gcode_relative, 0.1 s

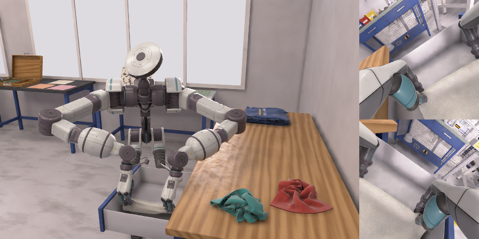R 677 -99 710, -17 6 -98, 91 -36 -18, 2, tips 15 37 153, 29 58 153, 9 62 155. L 755 106 709, -17 6 -98, -92 35 18, 1, tips 29 -37 153, 30 -61 154, 5 -55 152. Base. Camera 2015 14 1587, -94 11 -31, 11 99 0

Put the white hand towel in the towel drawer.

T1 G91 G1 X5.9 Y-2.5 Z-4.1 A0.2 B0.6 C-0.1 S0.0
T2 G91 G1 X6.0 Y-2.1 Z-4.4 A0.3 B0.6 C0.0 S0.0
